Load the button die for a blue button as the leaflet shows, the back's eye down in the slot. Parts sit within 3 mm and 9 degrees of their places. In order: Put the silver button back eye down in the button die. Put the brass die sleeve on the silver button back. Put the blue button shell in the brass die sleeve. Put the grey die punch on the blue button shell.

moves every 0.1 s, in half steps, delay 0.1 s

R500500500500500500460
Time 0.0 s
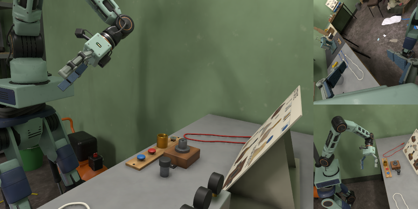C515 R434534424444562444462541583138e408431458

R507504507501494502460
R521510515501484504460
R531514522502474506460
R538516529503466508460
R541518532503464508460
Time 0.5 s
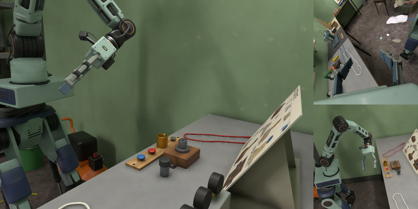C515 R439536427451560437449539577093e411432458

R542518534503464508460
R542518534503464508470
R542518534504464509500
R543520533504462509500e524514502
R543520533503464508500
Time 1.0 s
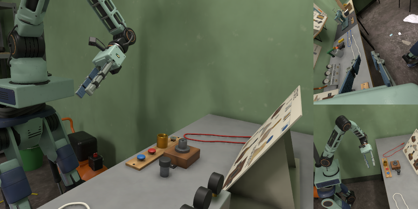C515 R451541437470559425423531555042e418435461

R541520532503464508500
R542518534503464508500
R542518534504464509500
R543520533504462509500
R543520533503464508500
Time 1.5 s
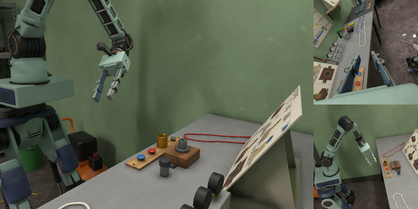C515 R462547446492560420406523526042e424438463

R542522534503464508500e518512502
R542522534503464508500e516512498
R543520533504464509500
R543520533504462509500
R543522533503462508500
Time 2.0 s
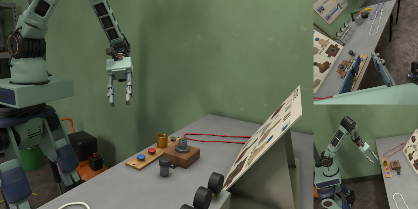C515 R474552456514562423401514493042e429441464

R541522532503464508500
R541522532504464509500
R543524533504462509500e507510490
R543524533503462508500
R542524531503464508500
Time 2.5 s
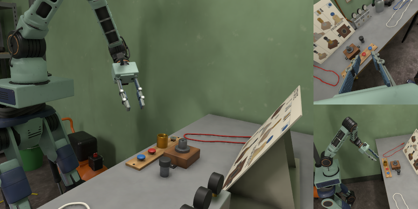C515 R487559466536567435410506456042e433444463

R541524532504464509500
R542524531506464508500
R543524528505464506500
R543526528503462508500e505514479
R543528528504462509500e505516476
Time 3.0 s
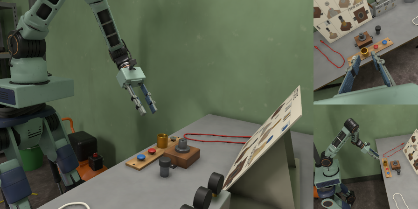C515 R497565473549571450427502431042e434446461

R543528526503468508500e509520481
R541528522504478505500
R537528517502486503500
R530526511
R521520505
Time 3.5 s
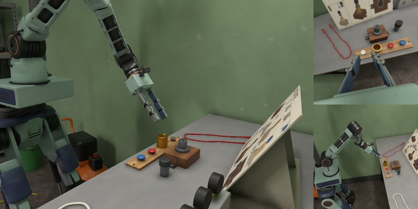C515 R508573479554575463444499417042e438452457

R513512501
hold
hold
R500500500
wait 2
R502500499500500500491
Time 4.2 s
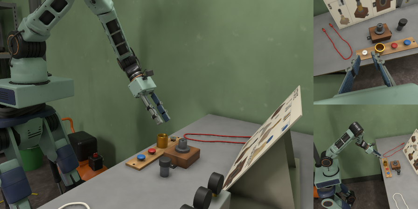C515 R510576479555575463444500417042e441455457

R511508495
R523518491
R537530486
R543540481
R536544481e524546485
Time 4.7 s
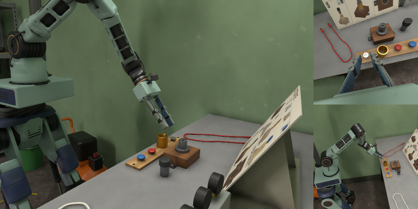C515 R516581477554575463444499417033e443459457

R525540484
R515528489
R509518496
R503508498
hold
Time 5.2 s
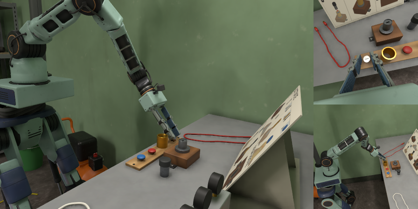C515 R521589474554575463444499417033e448468455

hold
R500500500502500499487
hold
R500500500500500500500
hold
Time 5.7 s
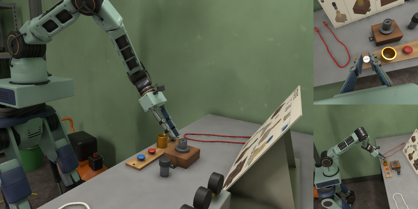C515 R521589474555575463444500417024e448469454

R500500500
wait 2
R500490500
R498480497
R495464479
R491452457
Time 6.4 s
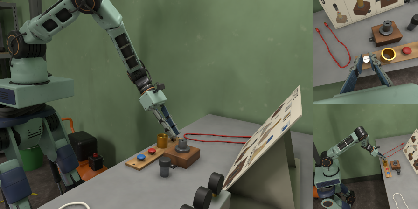C515 R521587474555575463444500417024e447467455

R490448431
R488454412e443456462
R492464407e445466461
R498474415e456476470
R504484438e472488481
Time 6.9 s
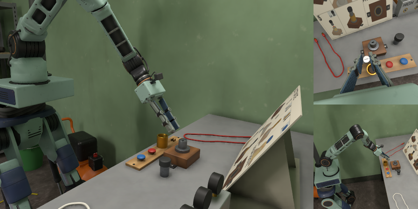C515 R519575455555575464444500417024e434455447

R506492461
R505496476
R503498488
R502500496
hold
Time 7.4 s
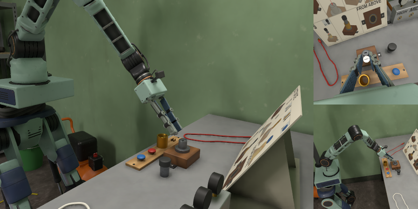C515 R520572444555575463444500417024e429453444

hold
hold
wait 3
R515500489
R528500480
R532504479
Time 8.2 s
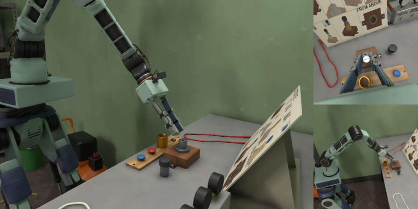C515 R523572442555575463444500417024e430454444

R527504483
R515506489
R505508496
R500508500
R500508500
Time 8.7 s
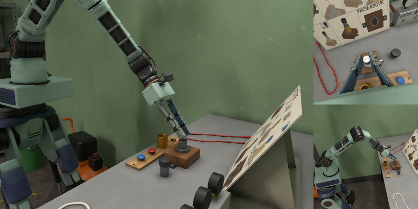C515 R527574440555575463444500417024e432457443

R500508500
R500508500
hold
hold
R500500500
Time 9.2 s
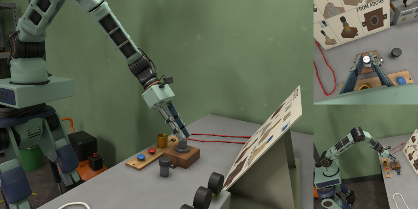C515 R527576440555575463444500417024e433458443

hold
R500500500500500500518
hold
hold
hold
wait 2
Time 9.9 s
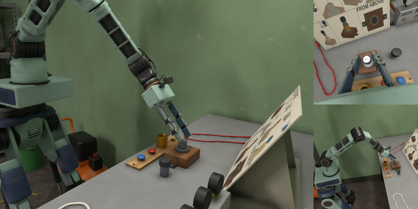C515 R527576440555575463444500417042e433458443

R493492507500498500518
R483486517500496500500
R466486532500494500500e481478501
R452490547500492500500e480478502
R443500558501490502500e484480504
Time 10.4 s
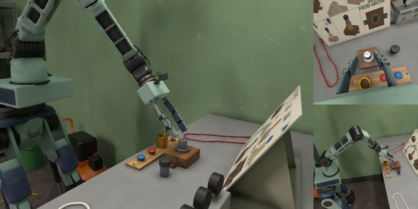C515 R522573445556575465447500415060e430455443

R442510567500490503500e494488505
R449518559500492503500
R458520548500492500500
R471518531
R481514518
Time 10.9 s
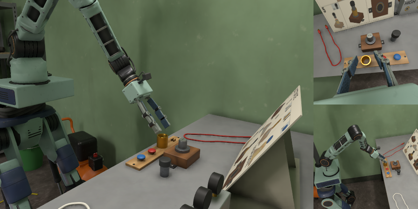C515 R508576460559575470454500411060e429452444

R493510510
R496506505
hold
hold
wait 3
R506510498
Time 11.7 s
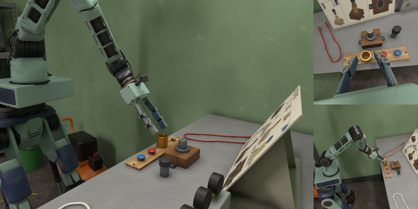C515 R506578462558576470454500411060e430454444

R514520495500500500491
R517526493
R514528492
R511522495
R508514497
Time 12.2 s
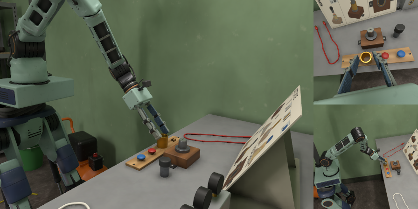C515 R509583461558576470454500411051e434459442

R502506499
hold
hold
R500500500500500500481
hold
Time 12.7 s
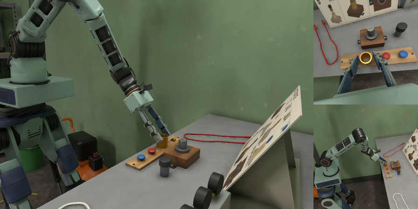C515 R510585460558576470454500411051e435461442

hold
hold
hold
hold
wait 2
R503486498
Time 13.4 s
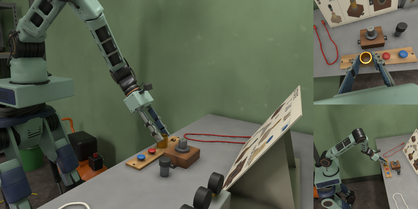C515 R510585460558576470454500411041e435461442

R505468494500502500500
R514448482500506500500e474460512
R524434468500508500500
R538434453500510500500
R546440444500510500500
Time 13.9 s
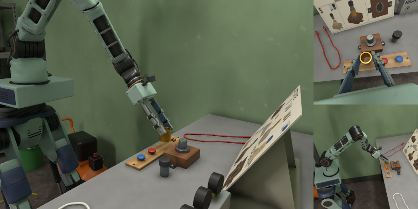C515 R513575456557576468451500413041e430453444

R549460442500510500500
R545476446499508498500
R532492459
R521500475499502498500
R511502485e503512488
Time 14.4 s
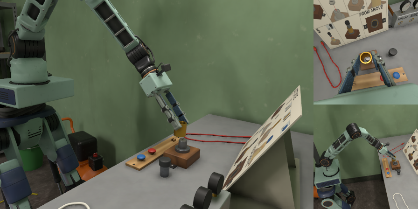C515 R525566442554576464445500416041e428450446

R507502493e502508489
hold
hold
hold
hold
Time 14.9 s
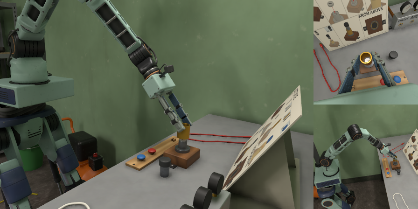C515 R527567440554576464445500417041e429452445

hold
R498504501
R500510500
R500518500
R500524500
R500528500
R500528500
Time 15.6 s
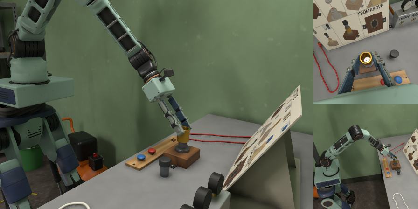C515 R527571440554576464444500417041e431454444

R500524500
R500514500
R500506500
hold
hold
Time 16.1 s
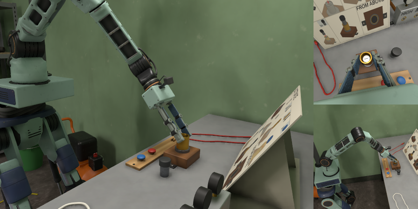C515 R527576440554576464445500417041e433458442

R500500500500500500517
hold
hold
hold
hold
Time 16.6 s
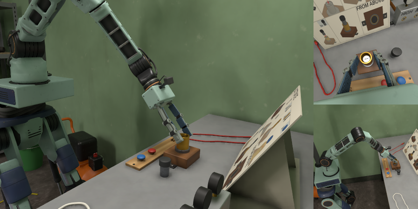C515 R527576440554576464444500417058e433458442

hold
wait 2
R492490503
R480480507500504500500
R457474506500506500500
R437478501501508502488
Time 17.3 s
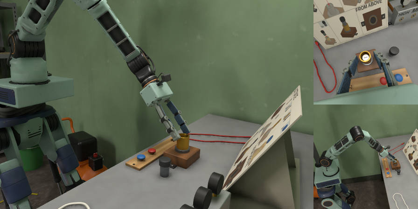C515 R524573441554576463443500418058e432456443

R419494490501510502500e461472491
R411512483500512500500e464486481
R412528480500512500500e475498479
R416536482501512502500e482508476
R428540483501510502500
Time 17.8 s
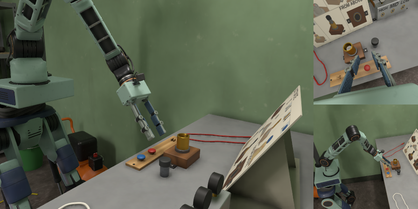C515 R501575437550576458435500424046e423450441

R443538487500508500500
R461530491
R478520496
R487512499
R493506497
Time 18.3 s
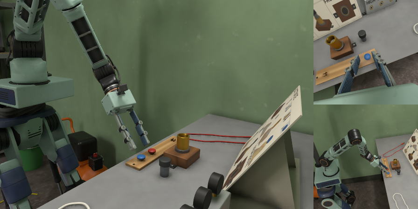C515 R490583435548576456432501427046e421454435

R496504498
hold
hold
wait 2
R510512493
R517524486500502500491
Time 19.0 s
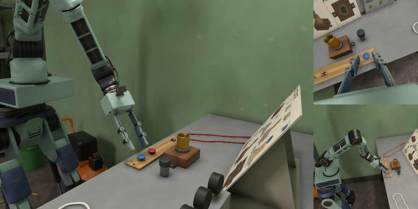C515 R489584435548576456432500427046e421455434

R517526486
R511520492
R504510495
R500504497
hold
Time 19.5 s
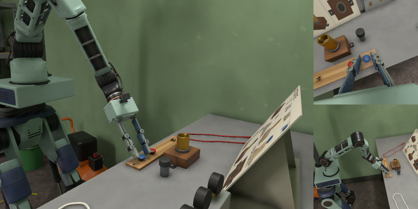C515 R492589432547576456431500427037e425460432

R500500500500500500486
hold
hold
hold
hold
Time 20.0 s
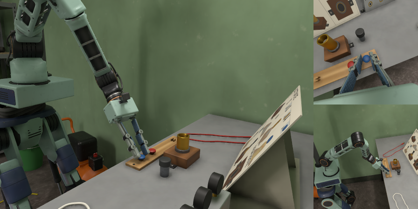C515 R492589432547576456431500427028e425460432

hold
R503486500500498500500
R508470501500496500500
R524456505501494502500
R541446510501492502500
R561442516500490500500e495464534
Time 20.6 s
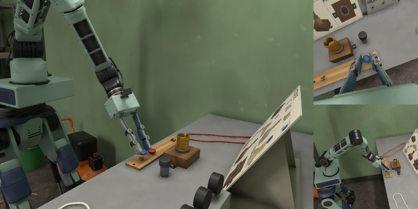C515 R494583432548576457433500425027e422455435

R574446518500488500500e503474532
R583456519500488500500e515486531
R586462520500488500500e522496526
R577474518500490500500
R566486516499492498500
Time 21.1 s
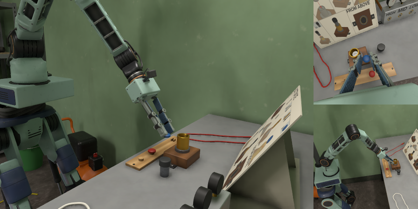C515 R515570437552577462441500419027e424449444

R547496510
R529500506
R517502503
R508502501
R503502500
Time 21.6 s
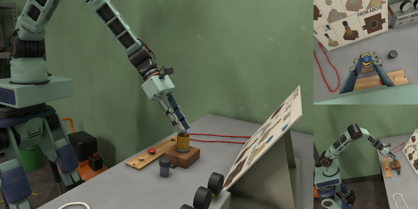C515 R526568440554576464444500417027e430452446

hold
hold
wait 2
R500506500
R500512500
R502514499
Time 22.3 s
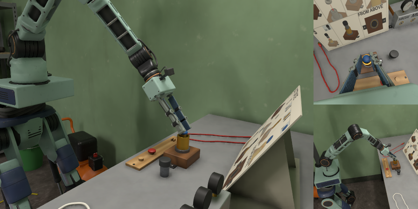C515 R527569440554576464444500417027e430452446

R500510500
R500504500
hold
R500500500501500502500
hold
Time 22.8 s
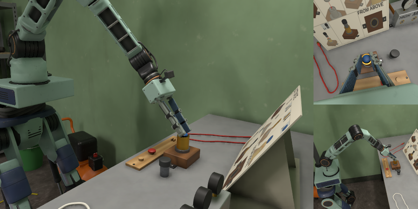C515 R527571440554576464444500417027e431454445

hold
R500500500500500500526
hold
hold
hold
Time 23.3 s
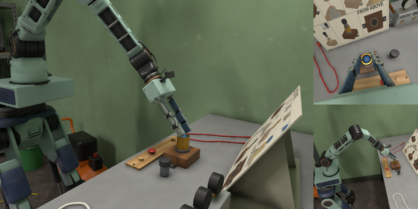C515 R527571440553577464444500417040e431454445

hold
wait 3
R492492496500502500500
R480484490500506500500
R465486469501510502500
R455498448502514503500e473488483
